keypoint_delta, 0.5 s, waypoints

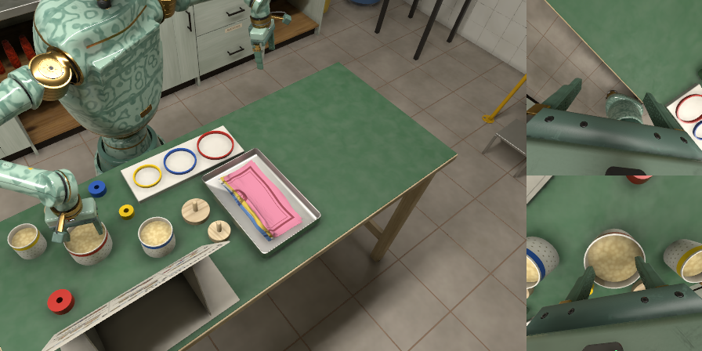R -430 978 534, -2 100 1, -96 -1 -28, 72. L 53 889 1203, 17 98 -6, -34 0 -94, 110. Base. Camera 1905, 4 80 60, 100 -5 0

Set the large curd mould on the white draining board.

R499506500501500500501500500 L499501499503500501503498501 B500500500
